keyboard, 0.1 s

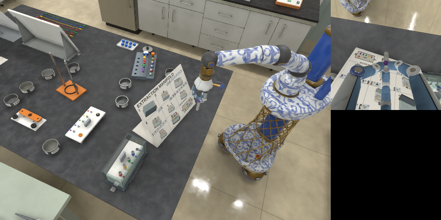R 215 863 781, -1 100 0, -72 -1 -69, 10, tips 0 -12 146, 12 6 146, -11 7 146. Base. Camera 1924, 3 78 63, 100 -4 0

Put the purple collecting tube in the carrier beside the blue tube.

> x10 B 20 14 -0.9
